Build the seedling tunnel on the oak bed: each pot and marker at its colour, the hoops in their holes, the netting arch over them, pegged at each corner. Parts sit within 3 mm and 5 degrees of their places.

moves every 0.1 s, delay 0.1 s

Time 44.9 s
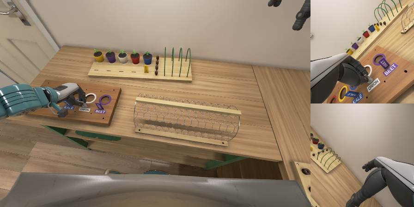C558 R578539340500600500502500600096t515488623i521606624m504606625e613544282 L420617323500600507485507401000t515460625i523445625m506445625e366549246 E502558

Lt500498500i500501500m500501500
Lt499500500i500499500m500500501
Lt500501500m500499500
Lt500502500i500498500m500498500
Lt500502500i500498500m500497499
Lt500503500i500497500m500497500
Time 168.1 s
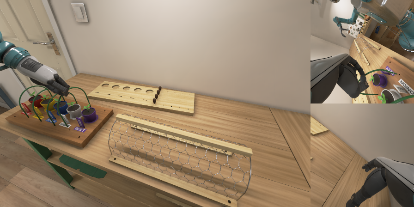C537 R610545275500600500545500589096t515488623i521606624m504606625e625549211 L420564344520594528406510533000t518462606i520448608m507455563e372537276 E527537

hold
hold
hold
L499504499500498501500t501495498
L498508499500496501500
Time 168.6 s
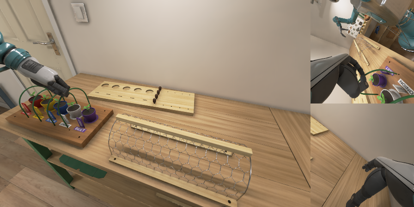C537 R610545275500600500545500589096t515488623i521606624m504606625e625549211 L420565344520594528406510533000t518462606i520448608m507455563e372537275 E527537

L499508499
L501505501
L502503501
L502502501
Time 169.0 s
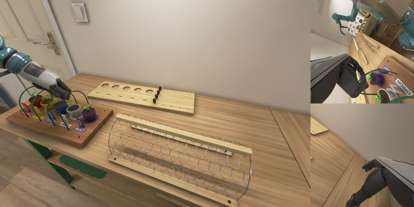C537 R610545275500600500545500589096t515488623i521606624m504606625e624549211 L419568344518594529405509530000t518462606i520448608m507455563e372536274 E527537

L501502500
L500503500
hold
hold
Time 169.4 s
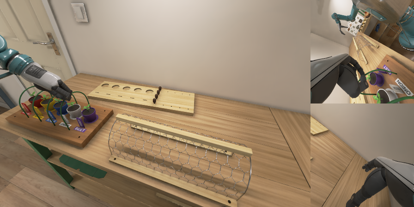C537 R610545275500600500545500589096t515488623i521606624m504606625e624549211 L420569344518594529405509530000t518462606i520448608m507455563e372536274 E527537

hold
L500502500
L500505500
L500506500
L500506500
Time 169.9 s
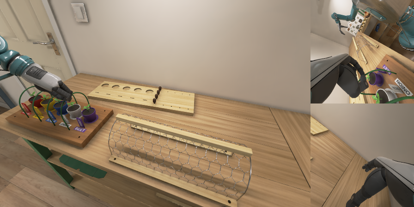C537 R610545275500600500545500589096t515488623i521606624m504606625e624549211 L420570344518594529405509530000t518462606i520448608m507455563e372536274 E527537

L500506500
L500504500
hold
hold
